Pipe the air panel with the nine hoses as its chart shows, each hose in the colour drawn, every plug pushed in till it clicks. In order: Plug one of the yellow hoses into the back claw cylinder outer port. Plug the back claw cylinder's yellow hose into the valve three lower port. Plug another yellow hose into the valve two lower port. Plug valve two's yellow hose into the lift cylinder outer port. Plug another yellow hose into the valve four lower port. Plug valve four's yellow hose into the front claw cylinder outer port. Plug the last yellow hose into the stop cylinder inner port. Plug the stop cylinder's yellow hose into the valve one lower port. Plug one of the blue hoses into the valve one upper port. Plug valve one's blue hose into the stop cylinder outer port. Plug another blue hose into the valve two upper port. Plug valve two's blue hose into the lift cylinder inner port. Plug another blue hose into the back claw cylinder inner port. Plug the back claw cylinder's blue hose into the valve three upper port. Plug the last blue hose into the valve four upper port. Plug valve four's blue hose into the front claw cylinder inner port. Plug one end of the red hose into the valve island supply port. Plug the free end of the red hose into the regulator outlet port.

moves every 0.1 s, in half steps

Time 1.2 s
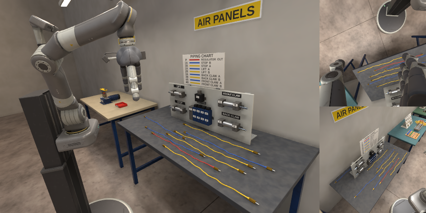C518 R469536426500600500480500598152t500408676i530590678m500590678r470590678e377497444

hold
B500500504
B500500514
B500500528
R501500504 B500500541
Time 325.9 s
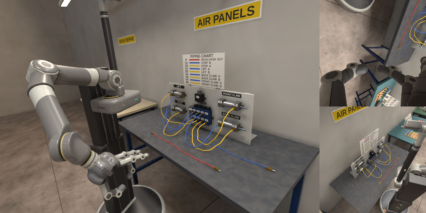C518 R454620387553581526557444560024t500475658i530625657m500523660r470625656e371511437

B500500470
B500500477
B500500484
R502500501 B500500491
B502500497
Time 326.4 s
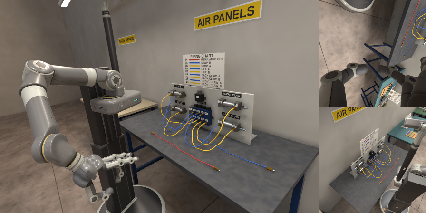C518 R445620384554581523561443556024t500475658i530625657m500523660r470625656e364511440

B509500500
B521500501
B534500501
B544500501
B552500501
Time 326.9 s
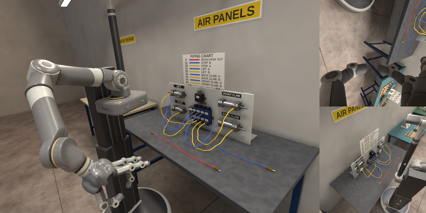C518 R459620374554581523561444556024t500475658i530625657m500523660r470625656e376511432

B558500501
B561500500
B562500500
B560500500
B554500501
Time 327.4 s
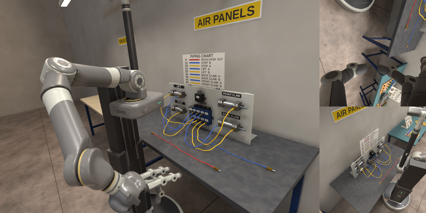C518 R486620355554581523561444556024t500475658i530625657m500523660r470625656e403511412

B546500501
B537500500
B526500500
B513500500
hold
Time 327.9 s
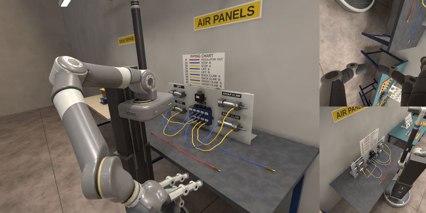C518 R499620346554581523561444556024t500475658i530625657m500523660r470625656e418511402

hold
hold
hold
hold
hold
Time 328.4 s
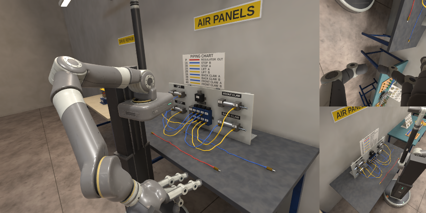C518 R498620346554581523561444556024t500475658i530625657m500523660r470625656e418511402

hold
hold
R506502505
R531506527499500502500
R560512549497500505500
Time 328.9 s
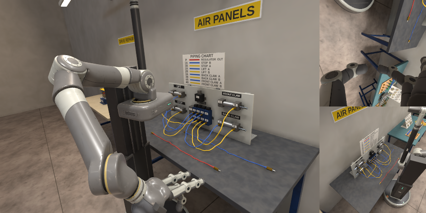C518 R503621350553582523561445556024t500475658i530625657m500523660r470625656e418510402

R581518564498500507500
R589520570496500507500
R592520573494500508500
R593520575495500510500
R593520575495498510500
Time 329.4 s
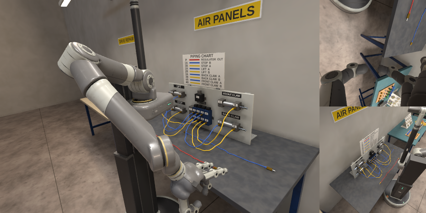C518 R528627370546587519566452559024t500475658i530625657m500523660r470625656e432502397

R592520573495498512500
R589520570495500512500
R587520571493500512500
R582518568493498510500e624470497
R579516565495498510500
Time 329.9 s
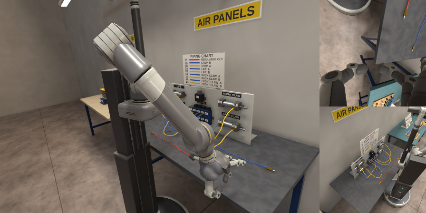C518 R552633389536592515570463561024t500475658i530625657m500523660r470625656e464492393

R579518565495500512500e634478515
R587520569493500512500e638486523
R589520570493498512500e631494529
R582518566493500512500e626496540
R577518563493500512500
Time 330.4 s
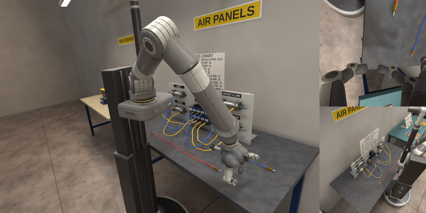C518 R575639407525596511573474563024t500475658i530625657m500523660r470625656e500489399

R582518566493500512500
R587518571493500512500
R590520572493498512500
R591520571493498512500
R591520571493500512500
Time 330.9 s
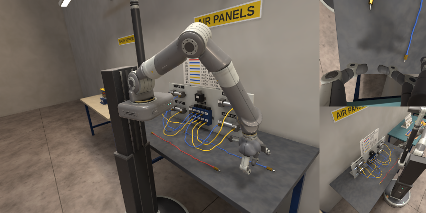C518 R599645426512599505575487565024t500475658i530625656m500523660r470625656e532494416

R593522575495500512500
R593522575495498510500
R590522574494498508500
R590522572496500507500
R587522571496500507500
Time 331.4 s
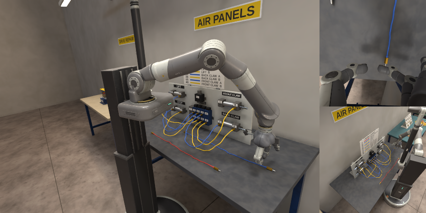C518 R625651447502600501576498565024t500475658i530625657m500523660r470625656e553509435

R576520561
R560516549499498502500
R534508525
R510502507499500498500
hold
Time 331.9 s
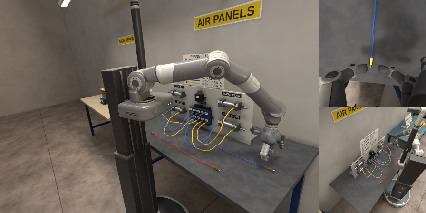C518 R636654456500600500575500566024t500475658i530625656m500523660r470625656e561521446

hold
hold
hold
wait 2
R501500498
hold
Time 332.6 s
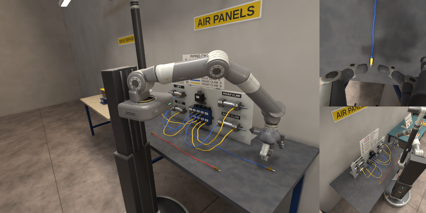C518 R636654455500600500575500566024t500475658i530625656m500523660r470625656e561521445

hold
hold
R499530496500504500500
R500560494498506501500e506552500
R500566494
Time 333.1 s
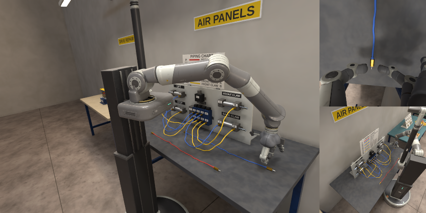C518 R636660454500600500577501564024t500475658i530625656m500523660r470625656e562527445

R501554496500502500500
R499542498
R500532500
R500518500
R500506500
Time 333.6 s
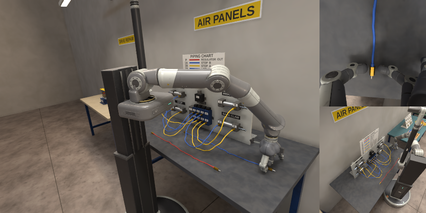C518 R636671454499600500577501563024t500475658i530625656m500523660r470625656e563537447

hold
hold
hold
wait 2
R498500501t500504500m500495500
R499500502
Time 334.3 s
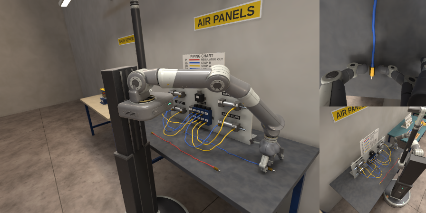C518 R636671454500600500577501563020t500477658i530625656m500521660r470625656e563536447

Rt500504500m500495500
Rt500504500m500495500
Rm500495500
Rt500503500m500495500
Rt500504500m500495500
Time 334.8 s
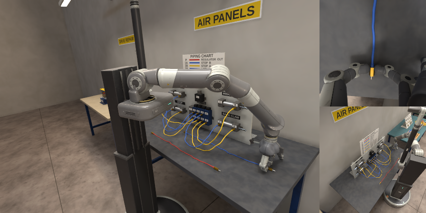C518 R636671454500600500577501563008t500481658i530625656m500513660r470625656e563536447

Rt500504500m500495500
Rt500500499m500499499
Rt500506496i500498502m500489494r500497503
Rt500512492i500495504m500480486r500494505
Rt500517488i500493506m500473480r500493506
Ri500492506r500492506
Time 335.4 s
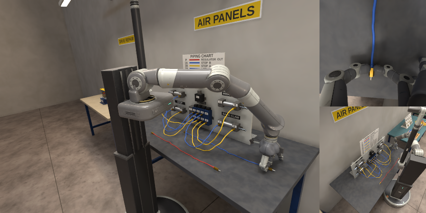C518 R636671454500600500577501563006t500483658i530620660m500512660r470620661e563536447

R500486500t500519488i500492506m500472480r500492506
R499468498500496500500i500492506r500492506
R496452493502492499500i500492505r500492505
R489442484502490501500i500492505r500492505
R480428468503484503500i500492505r500492505
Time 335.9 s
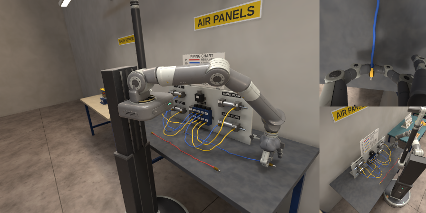C518 R635662453500600500574500567005t500483658i530608669m500512660r470608669e561527444

R472418452505478503500i500492504r500492505
R464410440506472505500t500518488i500492504r500492504
R458406433506468507500i500493504r500493504
R461402436508466506500r500494503
R465398444510462505500i500495503
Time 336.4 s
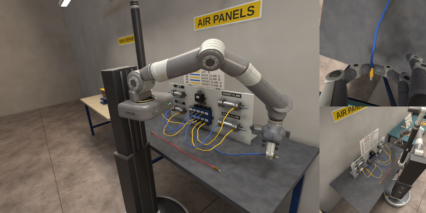C518 R625637437497600505553498585005t500483658i530598675m500512660r470597675e550507430

R471388456510460505500e449446461
R480382473511458503500
R489378491511456503500
R497376503512456505500
R501376510511456503500
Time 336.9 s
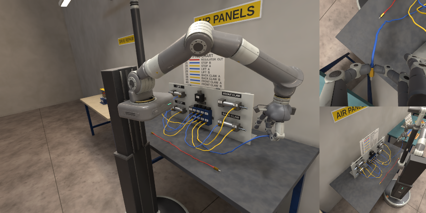C518 R620604431492599512514489598005t500483658i530594676m500512660r470595676e538492424

R501378512513456502500
R501376512513456502500
R501374512515456500500
R499376513513458494500
R498376513508460485500e469456507
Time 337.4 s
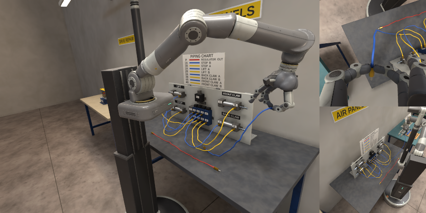C518 R620570434488598519473479594005t500483658i530594676m500512660r470595676e532481428

R498374513505460480500e458452506
R498376513505462480500
R498378513502466479500
R499378513500468479500
R498376513500472479500
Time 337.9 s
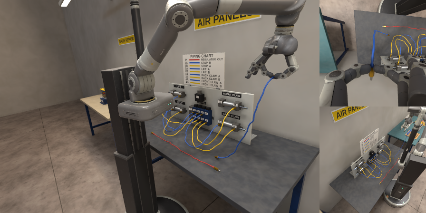C518 R620535438502598519438487577005t500483658i530594676m500512660r470595676e520467432

R498378513500476477500
R490390524499484482500
R481406541500494485500
R473466558501498496500
R465542566504498507500e474486503
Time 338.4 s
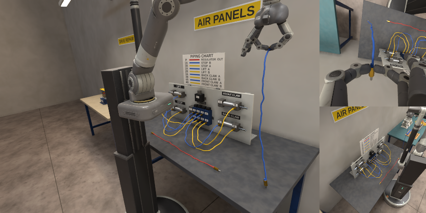C518 R616510448514597519427498569005t500483658i530594676m500512660r470595676e509456439

R465590566508500512500
R466600562509500516500
R465598564507500517500
R465598566505500517500
R466596568505500517500
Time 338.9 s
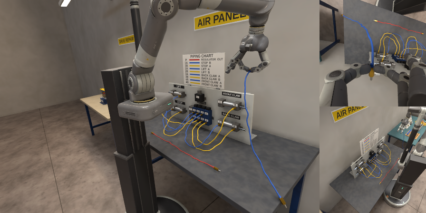C518 R606537466500597525428483568005t500483658i530594676m500512660r470595676e509457437

R466590570505500517500
R466586576503500516500
R468582584502500514500
R470578590502500514500
R470574590501500512500
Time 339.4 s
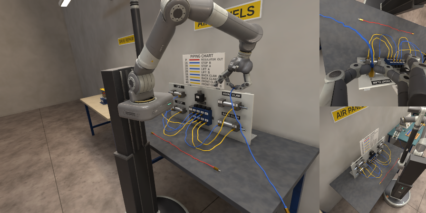C518 R597561489485595527432470567005t500483658i530594676m500512660r470595676e520463438

R470572592501500510500
R469572594500500508500
R469572594499500504500
R468572592
R468572592
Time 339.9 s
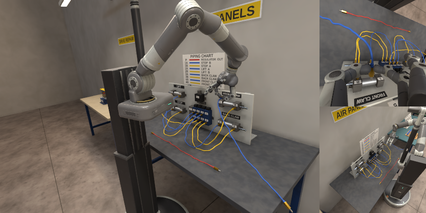C518 R589582515478594527435466567005t500483658i530594676m500511660r470595676e533470445

R470572592
R470572592
R469572594
R469572594
R470572592
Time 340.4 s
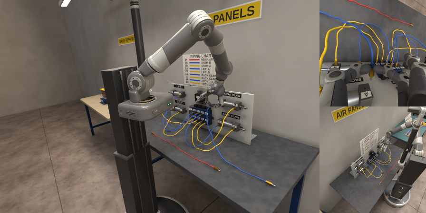C518 R580603542478594527435466567005t500483658i530594676m500511660r470595676e547479459

R470572592
R472572591
R474572584
R477572573
R486566554
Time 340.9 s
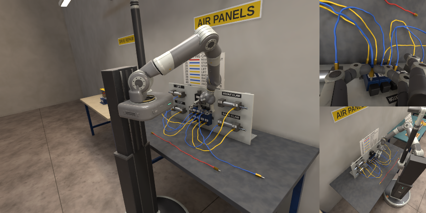C518 R572624566478594527435466567005t500483658i530594676m500511660r470595676e558493480

R495558535
R501550516
R503540510
R503524503
R501508502
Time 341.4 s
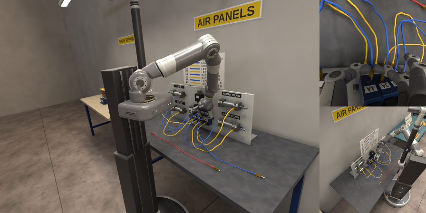C518 R571636571479594527434466567005t500483658i530594676m500511660r470595676e562502487

hold
hold
hold
R501500498
R501500496
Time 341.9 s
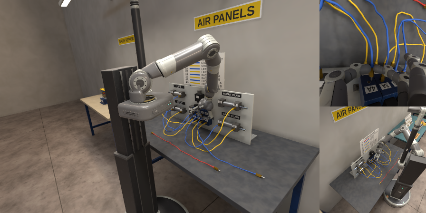C518 R572636571479594527434466567005t500483658i530594676m500511660r470595676e562502487

R502500493
R504498493
hold
R504500501
R508500506
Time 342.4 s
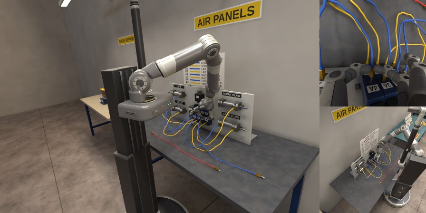C518 R573636570479594527434466567005t500483658i530594676m500511660r470595676e562502486

R509500508
R506500507
R506498505
R504498505
R502498506
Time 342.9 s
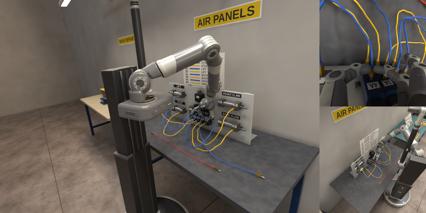C518 R574636572479594527434466567005t500483658i530594676m500511660r470595676e562503487

R502496508
R505494511
R506494513
R508494514
R510494514
